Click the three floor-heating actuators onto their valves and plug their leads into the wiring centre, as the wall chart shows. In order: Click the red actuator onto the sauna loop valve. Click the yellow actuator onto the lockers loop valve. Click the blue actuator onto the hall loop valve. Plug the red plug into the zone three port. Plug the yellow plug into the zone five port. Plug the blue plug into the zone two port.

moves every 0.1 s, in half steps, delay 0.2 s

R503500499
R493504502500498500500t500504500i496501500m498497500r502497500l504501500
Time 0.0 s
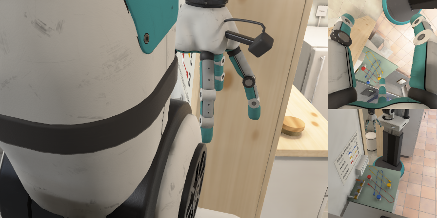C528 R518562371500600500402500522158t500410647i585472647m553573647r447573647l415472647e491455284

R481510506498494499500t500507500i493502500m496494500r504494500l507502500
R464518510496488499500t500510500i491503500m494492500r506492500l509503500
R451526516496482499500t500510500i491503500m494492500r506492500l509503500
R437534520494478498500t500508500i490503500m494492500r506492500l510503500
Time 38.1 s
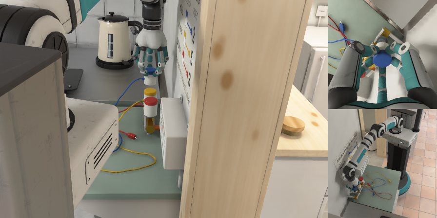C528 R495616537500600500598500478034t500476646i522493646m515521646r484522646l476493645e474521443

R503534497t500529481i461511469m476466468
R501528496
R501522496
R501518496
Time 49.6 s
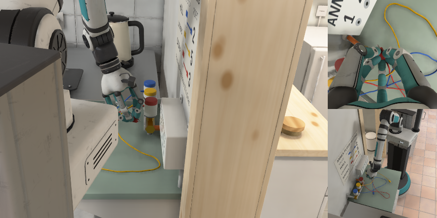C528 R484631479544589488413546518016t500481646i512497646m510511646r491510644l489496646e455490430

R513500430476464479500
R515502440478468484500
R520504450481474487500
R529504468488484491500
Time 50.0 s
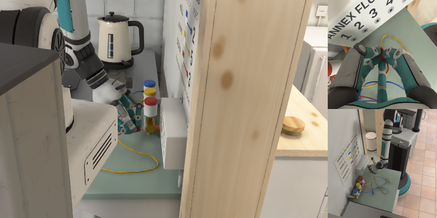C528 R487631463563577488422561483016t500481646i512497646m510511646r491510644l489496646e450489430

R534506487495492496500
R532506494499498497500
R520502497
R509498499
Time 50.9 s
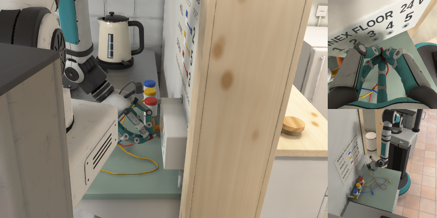C528 R495632458568572489429563470016t500481646i512497646m510511646r491510644l489496646e453491431

R475522493513506524500
R480530491516514531500
R493534491519520535500
R503536491519524537500
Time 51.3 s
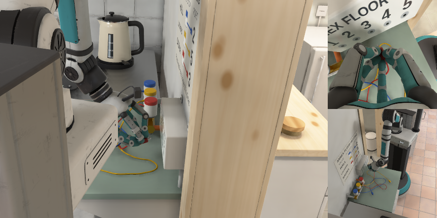C528 R490637457558581493420555477015t500481646i512497646m510511646r491510644l489496646e455489430

R505536491517524534500
R505534491516522527500
R505534493510516519500
R506534494506510513500
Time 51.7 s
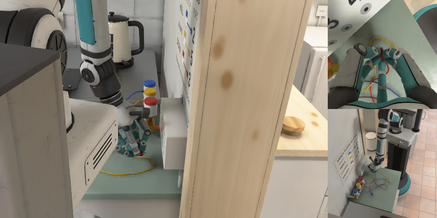C528 R489645456534594496406534499015t500481646i512497646m510511646r491510644l489496646e465489429

R506526496504506508500
R505518498t500524485i467510473m479473474r518476477l531510474
R503508497t500509496i487504493m492490493r507491494l512504493
Rt500499500i500501500m500500501r500500501l500501500
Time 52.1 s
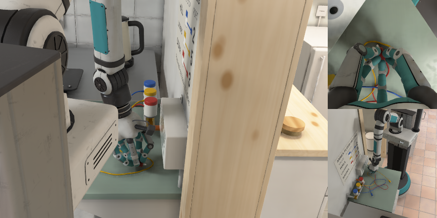C528 R490652455526596498404526507015t500481646i512497646m510511646r491510644l489496646e469493432

R501498498i500500499m500501500r500501500l500500499
Rt500499499i500500499m500500499r500501499l500500499
Rt500499500i500500499m500500499r500501499l500500499
Rt500497500i502499499m501502499r499502499l498500499
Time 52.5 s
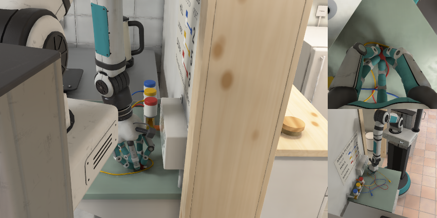C528 R490653455526596498404526507019t500479646i514497647m511512647r490511645l487495647e469494432

Rt500493500i508497499m505508499r496507500l492498499
Ri511496500m505508500r495508502l488497500
Rt500497501i508496501m503506501l490497501
Rt500500501m501503501r498504502
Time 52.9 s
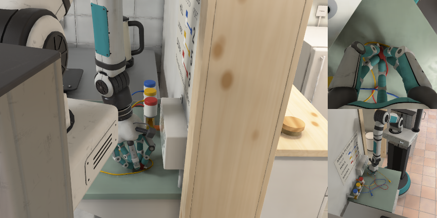C528 R490653455526596498404526507028t500474646i519495646m513516646r488515644l483494645e469494432

R501490498t500502500i501499500
R501482498500502500500i498501500m499499500r500501501l501500500
R494476500500508500500t500504500i496501500m497497500r502498500l504501500
R486476503500514500500t500504500r502497500
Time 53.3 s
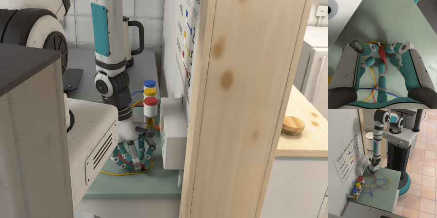C528 R490652456526596498404526507035t500474646i524492647m515520646r485520646l475492646e469492431

R483482507500518500500t500501500i498501499m499499500r501499500l501500500
R485490507500516500500t500506497i489504495m494492495r506492496l509503496
R490496503500510500500t500501500i499500500m500499500r501499500l501500500
Rt500503499i496501498m498496498r503497498l504501498
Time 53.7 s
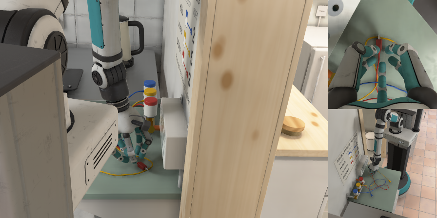C528 R487648457526596495405527517029t500477646i520493646m513518646r487518646l479493646e466490430

Rt500507497i491503495m494491495r506492495l510503495
Rt500499502i504499502m502503502r498502502l498499502
R501500496500502500500t500497502
R503502491500516500500l493498504
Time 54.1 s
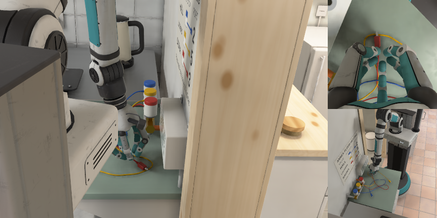C528 R486647457526596494406527520013t500483644i512496642m508510642r492511643l487495643e466490430

R505502485500532500500m502503501r498503501
R509504480500546500500
R511506476500556500500
R509508476502558501500
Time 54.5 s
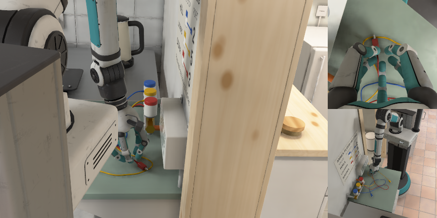C528 R487648455525596490410527535026t500479646i520494647m513517647r487517647l480493647e467491430

R508508477500554500500
R507506479500546500500
R506504483500536500500
R505508487499526502500
